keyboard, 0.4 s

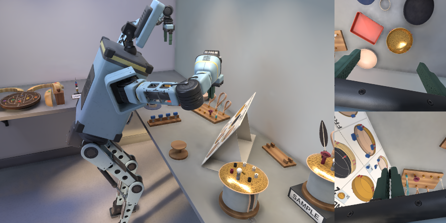R 231 502 1219, 9 99 13, -82 0 57, 5. L 8 354 1889, 0 100 0, -29 0 96, 110. Base. Camera 774, 0 44 90, 100 -1 0

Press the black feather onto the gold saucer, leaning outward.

R> r6 s94 q11 x5
